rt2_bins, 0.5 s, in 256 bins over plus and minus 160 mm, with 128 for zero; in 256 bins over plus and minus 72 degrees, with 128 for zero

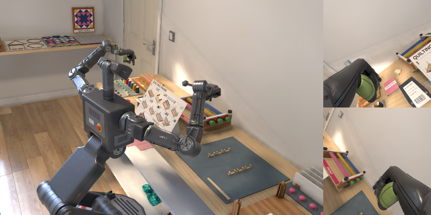R 440 -359 1139, 41 11 -91, 88 24 42, 0, tips 21 44 80, 17 47 124, 6 43 74, -10 40 66, -22 39 59. L 445 353 1136, 41 -11 -91, -87 24 -42, 0, tips 21 -44 80, 18 -48 125, 6 -43 74, -10 -40 66, -22 -38 60. Base. Camera -837 -1359 1857, 61 66 -44, 75 -66 6

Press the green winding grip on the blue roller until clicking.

0 128 128 128 128 128 128 255 128 128 128 128 128 128 128 128 128 128 128 128 128 128 128 127 128 128 128 128 128 255 128 128 128 128 128 128 128 128 128 128 128 128 128 128 128 128 128 128
